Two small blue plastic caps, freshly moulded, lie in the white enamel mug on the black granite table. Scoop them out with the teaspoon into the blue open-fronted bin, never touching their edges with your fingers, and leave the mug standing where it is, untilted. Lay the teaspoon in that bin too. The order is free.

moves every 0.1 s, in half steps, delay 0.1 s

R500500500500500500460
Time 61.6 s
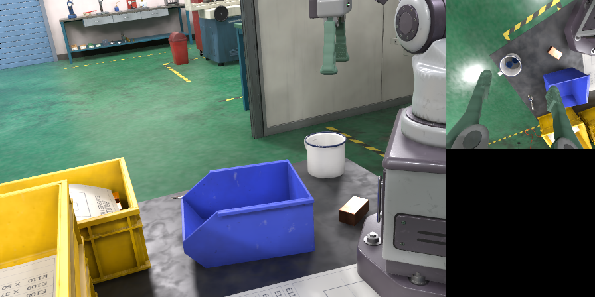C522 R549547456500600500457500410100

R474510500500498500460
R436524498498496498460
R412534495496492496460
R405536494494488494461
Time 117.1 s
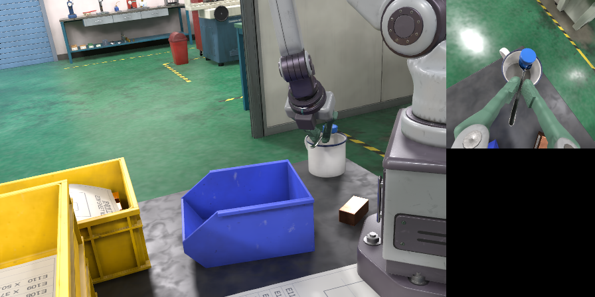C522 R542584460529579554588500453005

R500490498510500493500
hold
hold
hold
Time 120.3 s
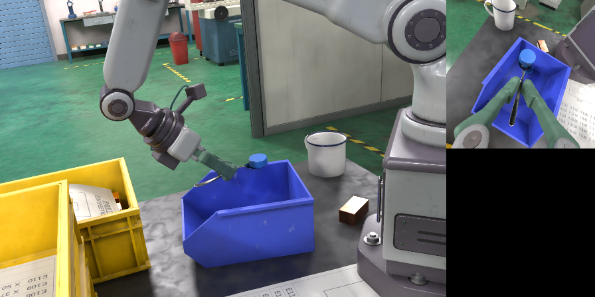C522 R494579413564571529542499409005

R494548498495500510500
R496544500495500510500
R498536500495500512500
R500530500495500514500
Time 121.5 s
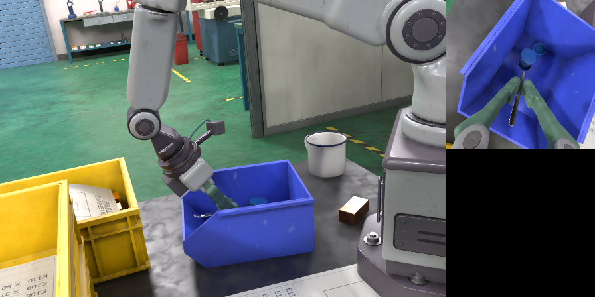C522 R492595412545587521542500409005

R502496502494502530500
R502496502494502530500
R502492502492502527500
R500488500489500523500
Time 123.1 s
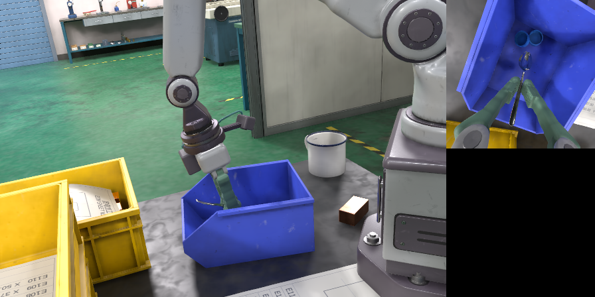C522 R494593410526596509527502404005

R509510485501526476500
R509512487501526478500
R511516491501524478500
R516520493499524478500
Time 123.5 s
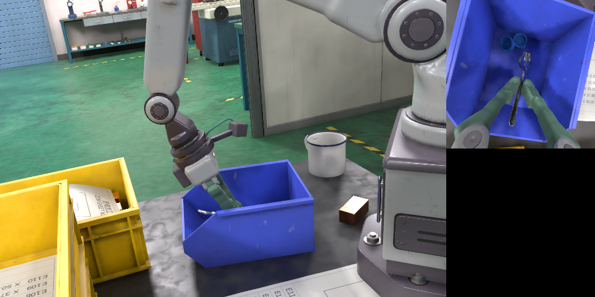C522 R496595407543590504508500400005

R518522495499524478500
R520524495499524478500
R522522495499524478500
R514514497499516486500
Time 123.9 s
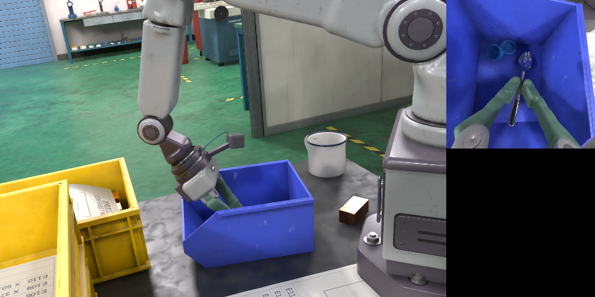C522 R500600406558581494490499400005

hold
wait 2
R500502500
R500506500
R500508502
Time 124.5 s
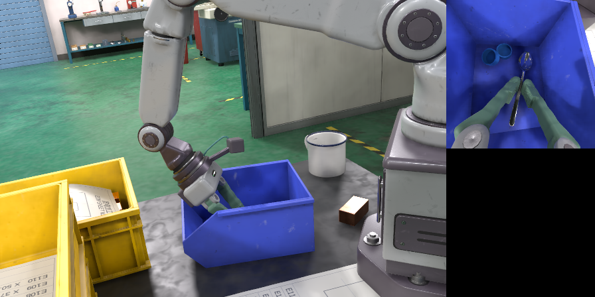C522 R501602406561579491485499401005

R500508502
R500508500
R500510500
R498508500
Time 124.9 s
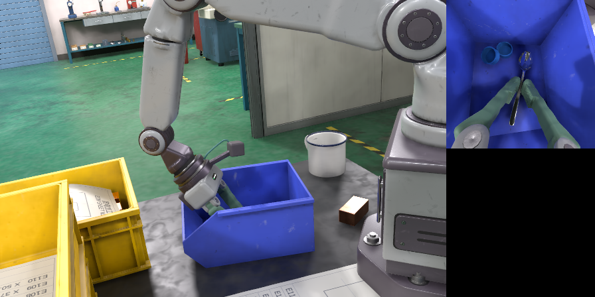C522 R501603406561579491486499401005

hold
hold
hold
R500500500500500500518
hold
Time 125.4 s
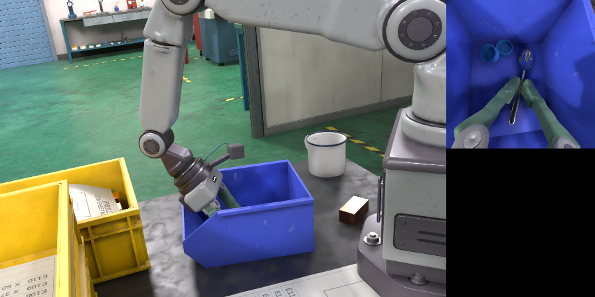C522 R501604406561579491486499401005

hold
hold
R500494500
R500482500
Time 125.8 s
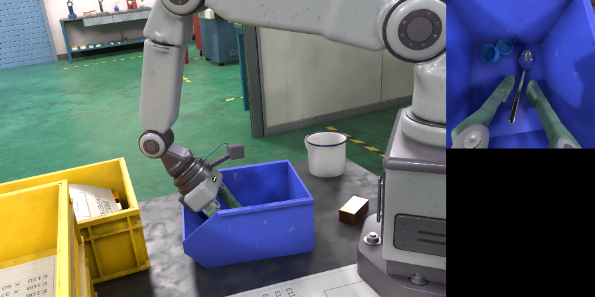C522 R501604406561579491486499401024

R500460500
R502436500
R502414500
R500402500
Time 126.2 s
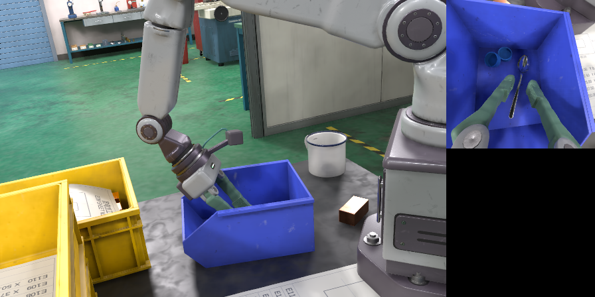C522 R501596406561579491486500401024

R500398498500500500526
R500396498
R502404500498500498540
R502416500498500498537
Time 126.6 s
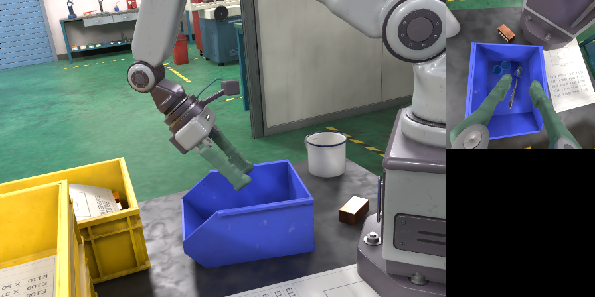C522 R501574406560580491486500401043

R502442500
R500474500
hold
hold
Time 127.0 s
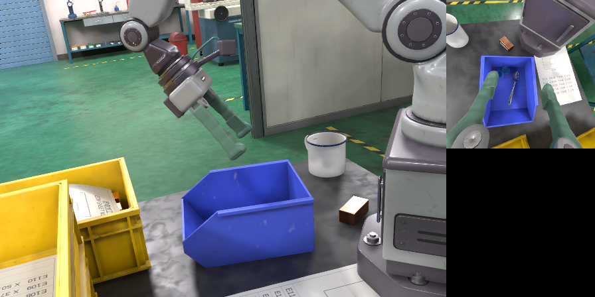C522 R501562406560579490486499401080

hold
hold
hold
hold
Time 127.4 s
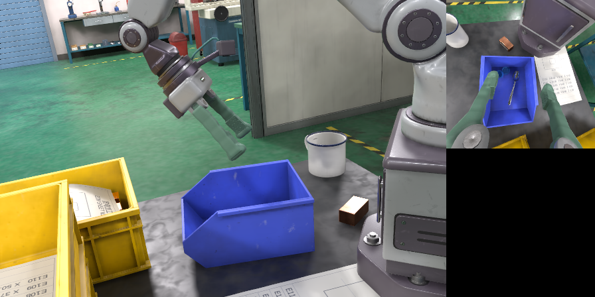C522 R501562406561579490486499401080

hold
hold
hold
hold
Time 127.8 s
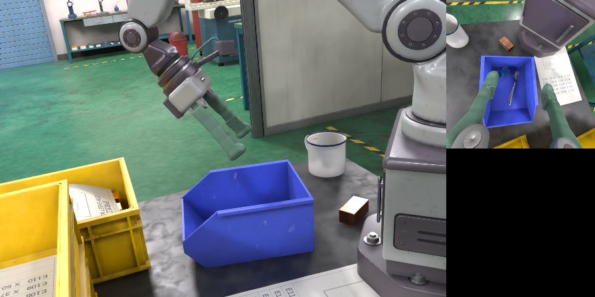C522 R501562406561579490486499401080

done
